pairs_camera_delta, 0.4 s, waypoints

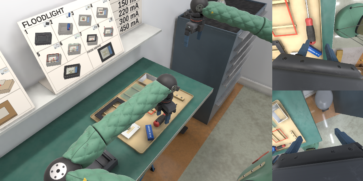R 326 -287 1229, 2 74 68, 74 -46 48, 110. L 127 127 1011, 2 73 68, 53 57 -63, 52. Camera 863, -2 -74 -68

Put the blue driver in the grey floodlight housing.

R: position x=+1 y=+0 z=+0 rotation rx=+0.0 ry=+0.1 rz=+0.0 | L: position x=-59 y=+39 z=-8 rotation rx=+0.0 ry=+17.1 rz=+15.4 grip=+41
